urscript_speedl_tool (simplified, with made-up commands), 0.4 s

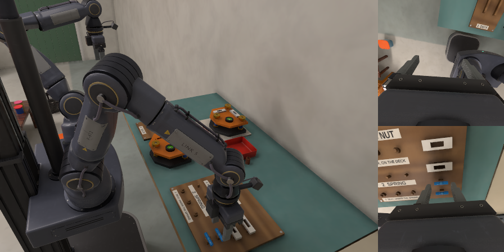R 101 617 443, 0 100 0, 40 0 -91, 50. L -397 387 1139, 0 100 0, 49 0 -87, 110. Base. Camera 663, 1 54 84, 100 -2 0

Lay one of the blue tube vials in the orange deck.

right: speedl(in_tool([0.001, -0.001, 0.040, 0.00, 0.00, 0.00]), a=5)
right: rq_move(139)
left: speedl(in_tool([0.000, 0.000, 0.000, 0.00, 0.00, 0.00]), a=5)
left: rq_move(0)
set_base([0.000, 0.000, 0.000])
